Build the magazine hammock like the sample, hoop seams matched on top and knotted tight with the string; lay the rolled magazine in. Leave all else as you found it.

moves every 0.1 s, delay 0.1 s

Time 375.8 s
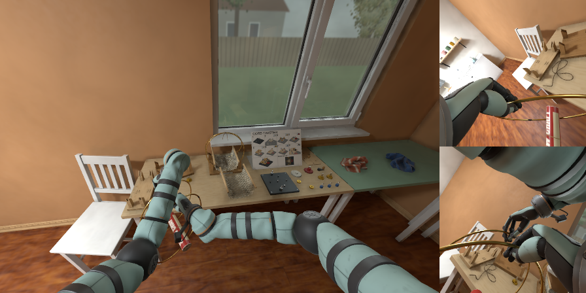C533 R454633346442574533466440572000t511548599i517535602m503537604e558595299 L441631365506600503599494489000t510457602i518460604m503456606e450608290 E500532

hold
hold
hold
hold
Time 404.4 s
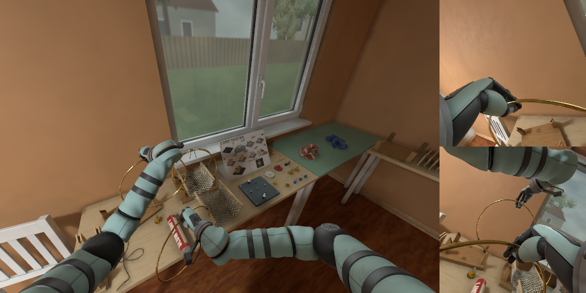C533 R463636334441574533466441573000t511550598i517535602m504533602e569601295 L427599379473586543587541471000t509457602i517460604m503456606e429605293 E500532

R504499494e503501499
R503498496
hold
R501498498
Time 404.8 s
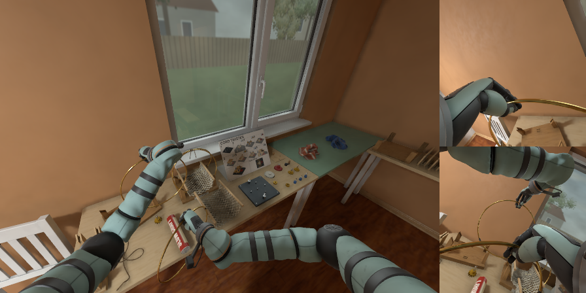C533 R465636332441574533466441573000t511550598i517535602m504533602e571602294 L427599379473586543587541471000t509457602i517460604m503456606e429605293 E500532

hold
hold
R501497499 L501497499
R501495499501500499500 L502496499
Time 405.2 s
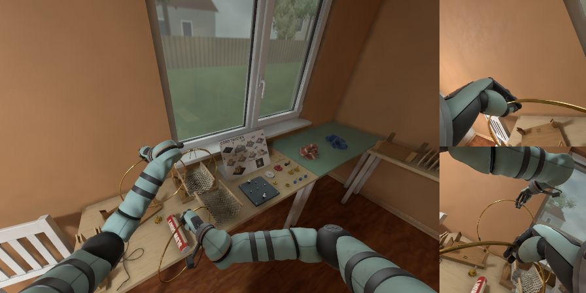C533 R465636332441574533466441573000t511550598i517535602m504533602e571602294 L427599379473586543587541471000t509457602i517460604m503456606e429605293 E500532

R502492498 L503496498
R503489497 L503495498500499500500
R504485498 L504493499
R505482498 L506492499499499500500
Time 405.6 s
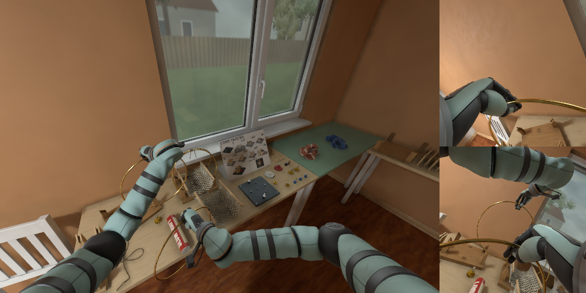C533 R465634332442574533465440572000t511550598i517535602m504533602e572601295 L428599379473587542587541472000t509457602i517460604m503456606e430604293 E500532

R507478498500499500500e509486508 L507490499499499499500t499490495
R509475497500498500500e511482509 L508489500499499499500
R511471497500498500500e514479509 L509488500499499499500
R513467498500498500500e515476508 L510486499499498499500
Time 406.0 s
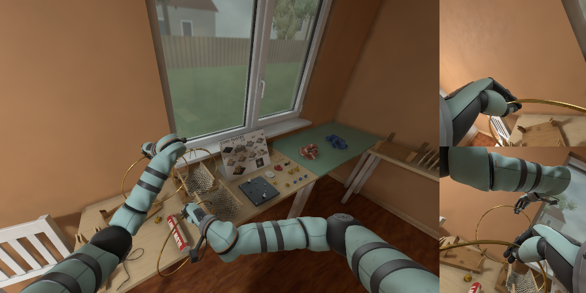C533 R469624331441574532464441572000t511550598i517535602m504533602e576595297 L431595379474588540588539472000t509457602i517460604m503456606e434602295 E500532

R514465497500498500500e517474508 L511486499499498499500
R515465497500498500500e517472507 L511485500499498499500
R516467498500497499500 L511487500499498499500
R516467498500497499500 L510486500499498499500
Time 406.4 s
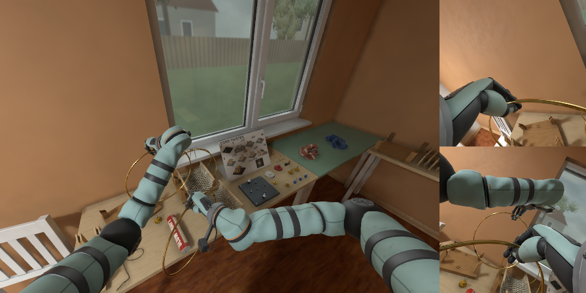C533 R475610330440574530462441571000t511550598i517535602m504533602e583585301 L435590380474589538589537474000t509457602i517460604m503456606e439599298 E500532

R514471498499497500500 L509488499499499499500
R513474498499497500500 L508489499499499499500
R511478498e512478500 L506490499499499499500
R508482498500499499500e510481500 L505492499
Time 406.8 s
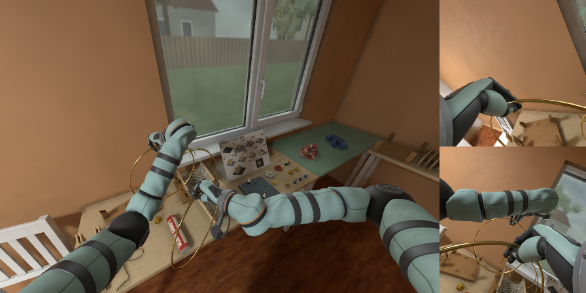C533 R481598330440575527458441570000t511550598i517535602m504533602e590573301 L439586380475590536590535476000t509457602i517460604m503456606e444595300 E500532

R506486499500499499500e506485500 L504493499
R504489499500499500500e505487500 L502494499500499499500
R503493498 L501496498
R502495498 L501496498500500500500
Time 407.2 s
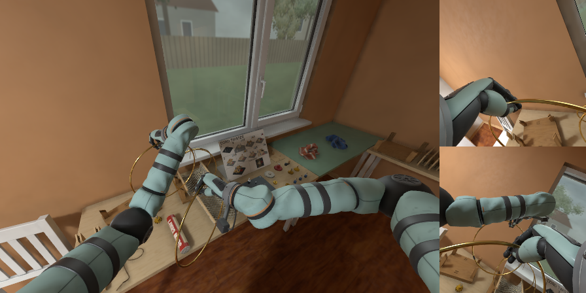C533 R483593330440575526457442569000t511550598i517535602m504533602e593566301 L441584380475590535591534476000t509457602i517460604m503456606e446593301 E500532

R501496498
hold
hold
hold
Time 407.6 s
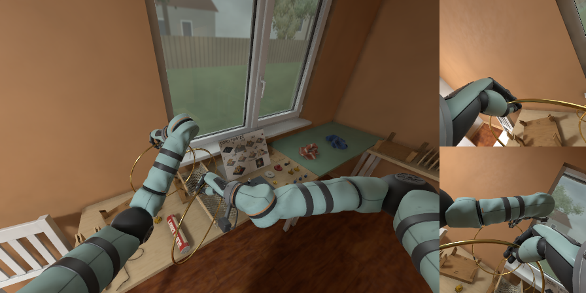C533 R484592330439575526457442569000t511550598i517535602m504533602e594565301 L441583380475590535591534476000t509457602i517460604m503456606e447592301 E500532

hold
hold
R499498499
hold
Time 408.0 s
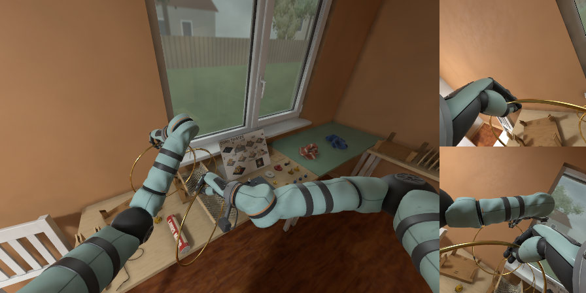C533 R484592330439575526457442569000t511550598i517535602m504533602e594565301 L441583380475590535591534476000t509457602i517460604m503456606e447592301 E500532

R499498498
hold
hold
E500502
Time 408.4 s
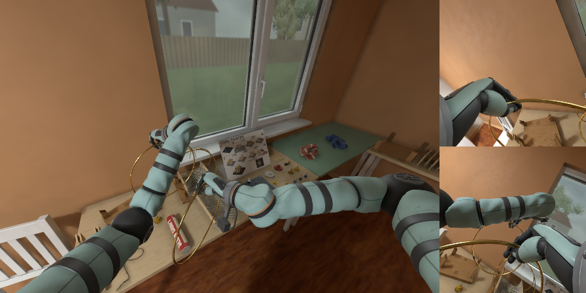C533 R483592330440575526457442569000t511550598i517535602m504533602e594565301 L441583380475590535591534476000t509457602i517460604m503456606e447592301 E500532

E500518
E500543
E500564
E500567
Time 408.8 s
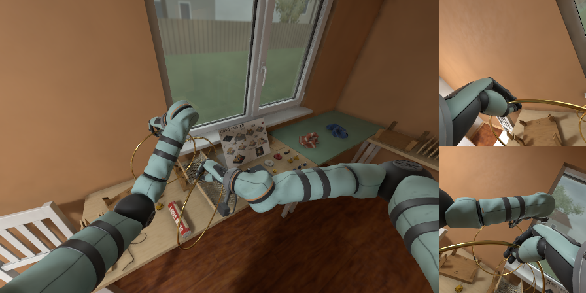C538 R483590331439575526457442569000t511550598i517535602m504533602e594563302 L441581381475590535591534476000t509457602i517460604m503456606e447590302 E500538

E500549
Rt504510495m500498499
Ri500491494 Lt499491495i500504498m501507496
Rt503510496i500492494 Lm501507497
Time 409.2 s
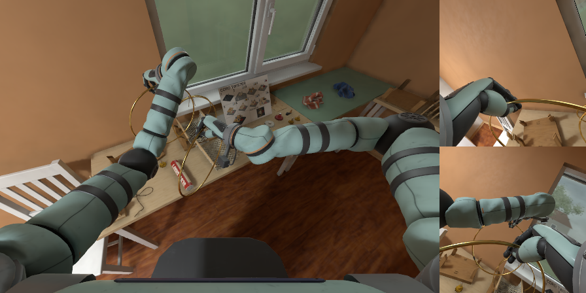C550 R483585333439575526457442569000t511550599i517535602m504533601e594558304 L441577383475590535591534476000t509457602i517460604m503456606e447586304 E500550

Ri501492493m499499498 Li500504499
Rt501509496m499500498 Li500502500m501506497
Rt501508497i502493494m499501498 Lt500491495
Rt502508496i501494496m500503501
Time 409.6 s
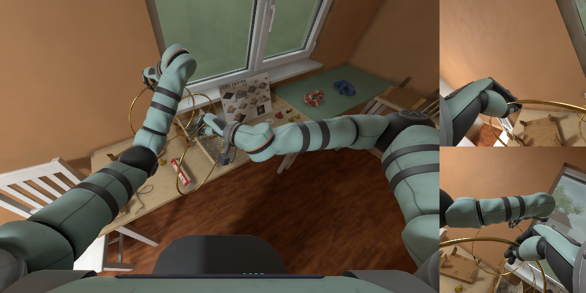C551 R483585333439575526457442569000t512551599i516533599m504530599e594558304 L441577383475590535591534476000t509458602i518460605m502456606e447586304 E500550

Rt502509495 Lt499491495i499505498m501507497 B501499504
Rt503509494i501494497m500503502 Lt499490496 B503498512
Ri501493497m500500501 B506496522
Lt499489496m502507496 B509494532
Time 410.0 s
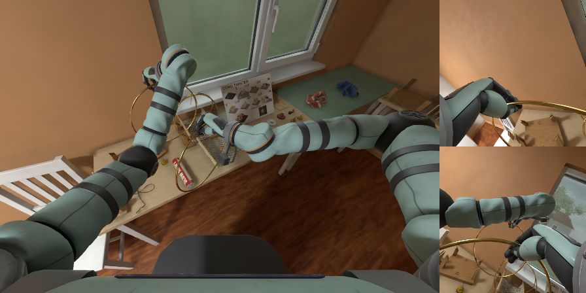C550 R483585333439575526457442569000t509552598i516534599m504533600e594558303 L441576383475590535591535476000t509458602i518461605m502456606e447586305 E500550

Ri500493497 Lm502508496 B512492540
Lt499489496 B514491548
B516490556
Rt505509494i499492497m500499500 Li498506498 B517488562
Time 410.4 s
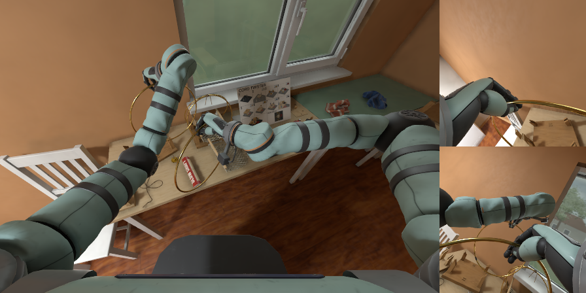C551 R483585333439575526457442569000t510551598i517534601m504532600e594558301 L441577383475590535591535476000t510458603i519460605m504456606e448585305 E500550

Lt498488495 B519487568
Li498508497 B521487573
B522487576
B522486578
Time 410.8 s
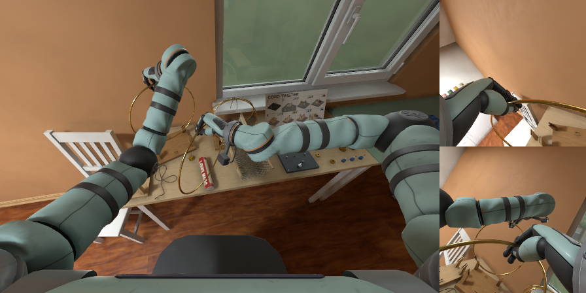C550 R483585333439575526457442569000t512551598i517535603m504532601e593558304 L441576383475590535591535476000t509458603i518459605m504455607e447586305 E500550

B522486580
B523486580
B523486579
B522486576
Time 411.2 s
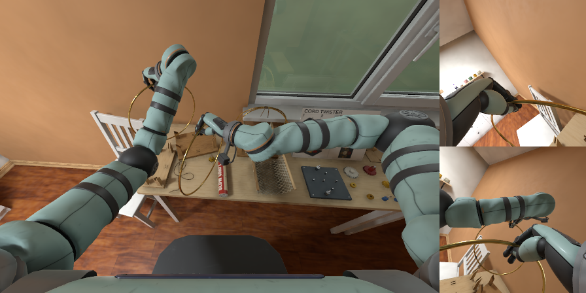C551 R483585333439575526457442569000t512551598i518535603m504532600e595558300 L441577383475590535591534476000t509458603i518459605m504455607e448586305 E500550

B520487573
B519487569
B518488563
B516490557
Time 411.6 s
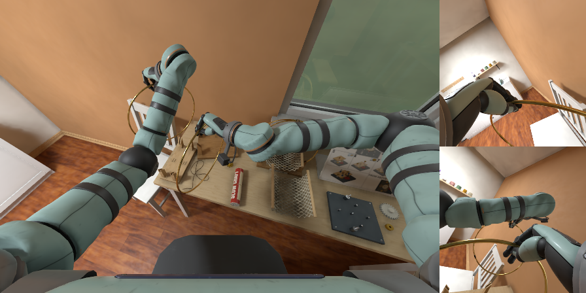C551 R483585333439575526457442569000t512551598i518535603m504532600e594558300 L441577383475590535591534476000t509458603i518459605m504455607e448586304 E500550

B514491550
B512492541
B509494533
B506496524
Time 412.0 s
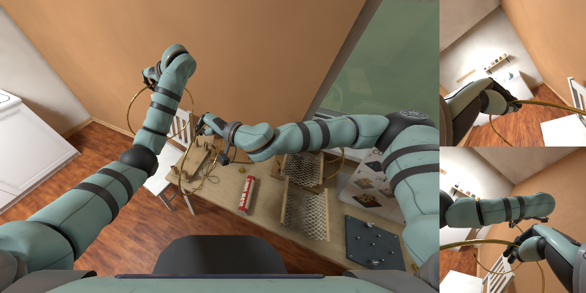C551 R483585332439575526457442569000t512551598i518535603m504532600e594558302 L441577383475590535591534476000t509458603i518459605m504455607e447586304 E500550

B504497514
hold
hold
hold
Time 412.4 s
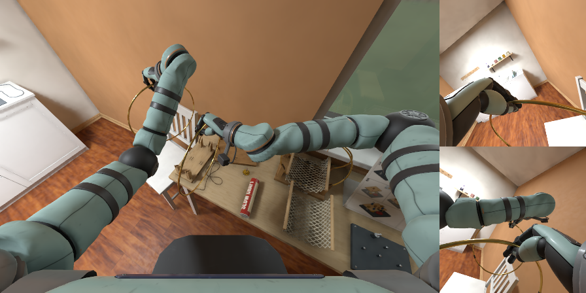C551 R483585332439575526457442569000t512551598i518535603m504532600e594558304 L441577383475590535591534476000t509458603i518459605m504455607e447586304 E500550

hold
hold
R500499499 L500500499
R500503499e501525496 L500504499e511507498
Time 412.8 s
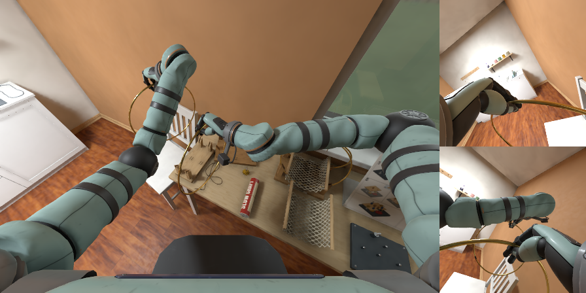C551 R483585333439575526457442569000t512551598i518535603m504532600e594558304 L441577383475590535591534476000t509458603i518459605m504455607e447586304 E500550

R500511498e501551492 L500510498e522517496
R501519498e500562491 L501518498e526524495
R501523499e497563490 L501523498e524526495
R500523499e496557490 L500524499e521525496
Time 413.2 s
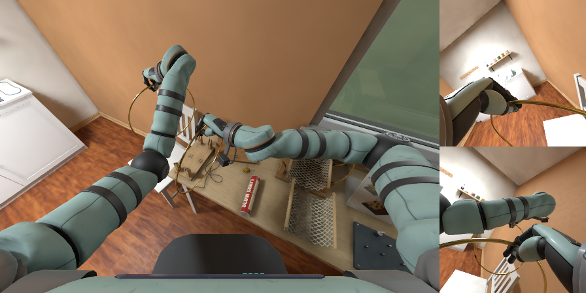C551 R483586332440575526457442569000t512551598i518535603m504532600e594570300 L441578382475590535591534476000t509458603i518459605m504455607e454586301 E500550

R499521499e495548493 L499521499e517522497
R499518498e495542495 L499518498e515520499
R499517498e494541495 L500517498e515519499
R499517498e493542494 L500516498e516518499
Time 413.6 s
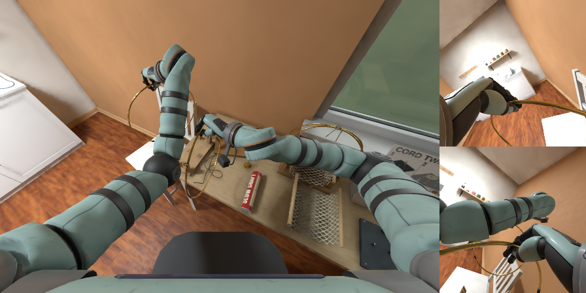C552 R483587330440575526457442569000t512551598i518535603m504532600e592584295 L441579381475590535591534476000t509458603i518459605m504455607e462589298 E500550

R500514498e491540495 L500512498e517515500
R500507498e491534497 L500506498e517509501
R500500498e492520497 L500499498e512501500
hold
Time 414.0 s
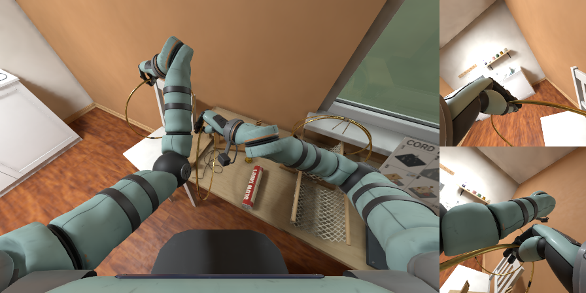C553 R483584328439575526457442569000t512551598i518535603m504532601e588591290 L441575378475590535591534476000t509458603i518459605m504455607e470586295 E500550

L499497497
hold
hold
R500499500
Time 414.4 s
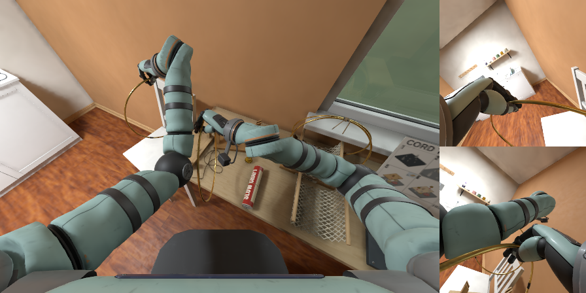C553 R483584328439575526457442569000t512551598i518535603m504532601e588594290 L441575378475590535591535476000t509458603i518459605m504455607e471586295 E500550

R501499500500501500500
R503499500
R505498500500501500500
R507498501500502500500
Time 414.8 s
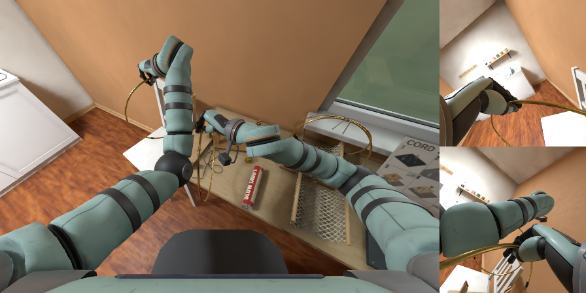C553 R484584328439575526458442569000t512551598i518535603m504532601e588594289 L441575378475590535591535476000t509458603i518459605m504455607e471586294 E500550

R509499503500503499500
R511499504500503499500
R512499504500503500500
R513498504500503500500
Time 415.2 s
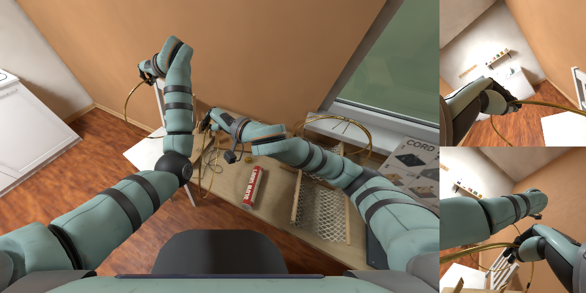C553 R489584330441575529460442571000t512551598i518535603m504532600e591593288 L441575378475590535591535476000t509458603i518459605m504455607e471586294 E500550

R514498504500504500500
R514499504500504500500
R513499504500503500500
R511498504500503500500
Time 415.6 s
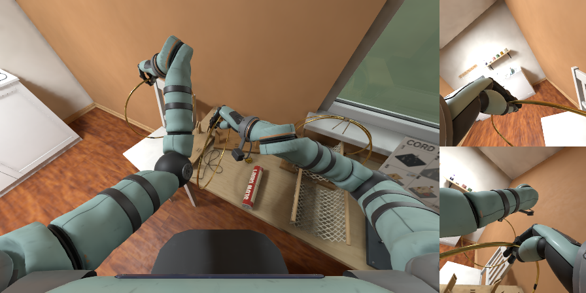C553 R495584333442575532464442573000t512551598i518535603m504532600e595593285 L441575378475590535591535476000t509458603i518459605m504455607e471586294 E500550

R509498503
R507498502500502499500
R505498501
R503499500500501500500 Lt500488495
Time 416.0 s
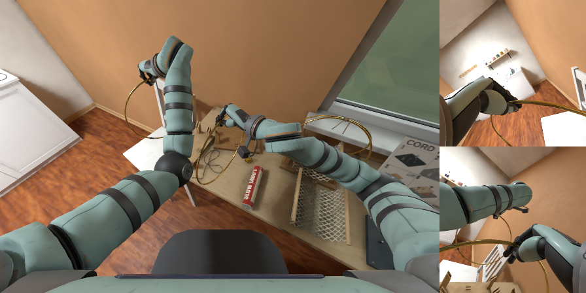C553 R499584334444575534467442574000t512551598i518535603m504532600e598593284 L441575378475590535591535476000t509458603i518459605m504455607e471586294 E500550

hold
R500498499
hold
hold
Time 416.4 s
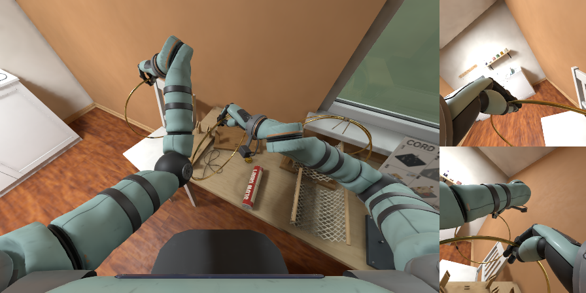C553 R500584335443575534467442574000t512551598i518535603m504532600e598593283 L441575378475590535591535476000t509458603i518459605m504455607e471586294 E500550

hold
Le496500502
Le489502504
Le485503505
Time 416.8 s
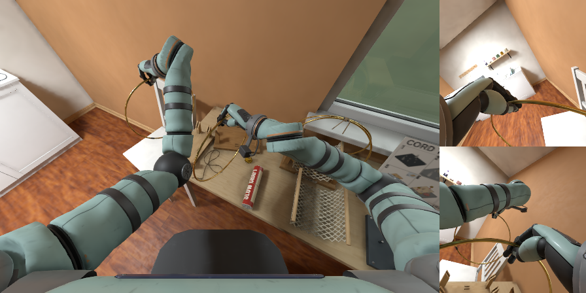C553 R500584335443575534467442574000t512551598i518535603m504532600e598593283 L441575378475590535591535476000t509458603i518459605m504455607e470586295 E500550

Le487502504
hold
hold
hold
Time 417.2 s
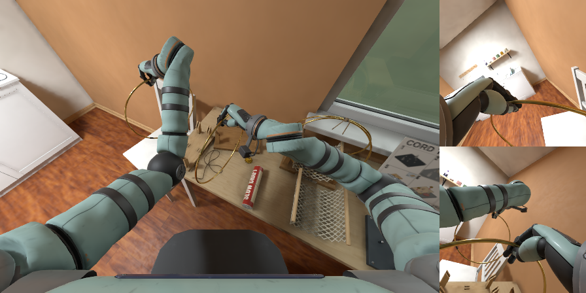C553 R500584335444575534467442574000t512551598i518535603m504532600e599593283 L441576378475590535591535476000t509458603i518459605m504455607e466588296 E500550

L501498498
R500498499 L501498499500499499500e497499503
R501498499 L501498499e496497504
R501498499 L501499499499498499500e497496504
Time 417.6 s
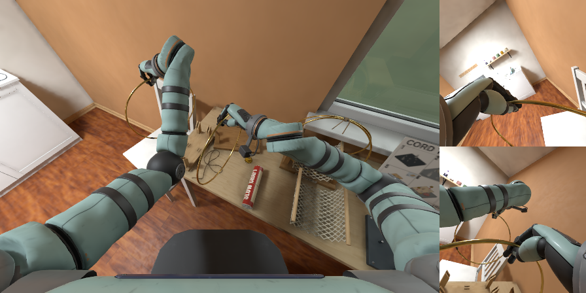C553 R500584335443575534467442574000t512551598i518535603m504532600e598592283 L441575378475590535591534477000t509458603i518459605m504455607e465587296 E500550

R502498499 L503499499499497499500e499494504
R503499500 L505500499498497499500e501493504
R503498500 L506498499498496498500e503489505
R504498500 L507499500498494497500e504487506
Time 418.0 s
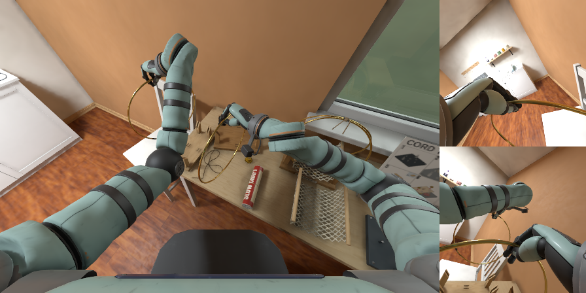C553 R501584335443575534467442574000t512551598i518535603m504532600e600592283 L443576378475592531593532480000t509458603i518459605m504455607e465585297 E500550

R505498501 L508500501497493497500e504484507
R506498502 L510500501497493497500e504482508
R507497502 L511500501497492496500e504479508
R508498502 L512501500497491495500e504476508
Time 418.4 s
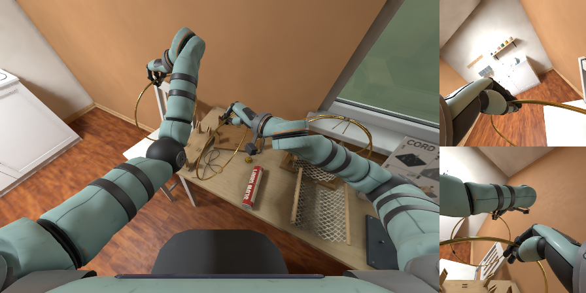C553 R503584336443575534467442574000t512551598i518535603m504532600e602591282 L446577379476594526595528488000t509458603i518459605m504455607e467579300 E500550

R507498502 L511502500497491495500e503475508
R507498502 L510504501497492496500e502476508
R507498502 L509506501497493496500e501477507
R507498502 L508507500498494496500e500480506
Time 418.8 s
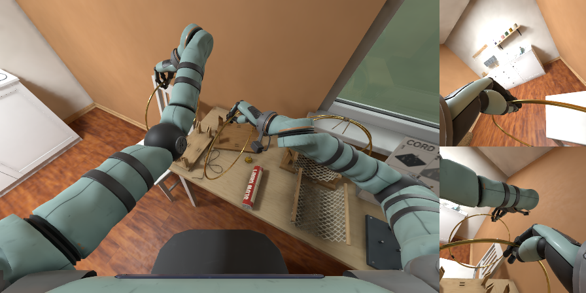C553 R508584338443575534467442574000t512551598i518535603m504532600e605589280 L452579380479596517598521501000t509458603i518459605m504455607e469569303 E500550

R507498502 L507508500499495497500e498482505
R506498501 L505510499499495497500e497485505
R505498501 L503509498499496498500e497488504
R504498501 L502509498499498498500e497492503
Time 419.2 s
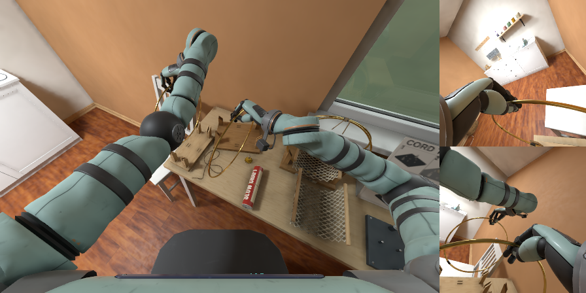C553 R511584339443575534467442574000t512551598i518535603m504532600e608587279 L456585380482597513598517509000t509458603i518459605m504455607e469562305 E500550

R503498500 L501508498e496497502
R502498500 L499508498
R501498500 L498507498
R501498499 L499504498
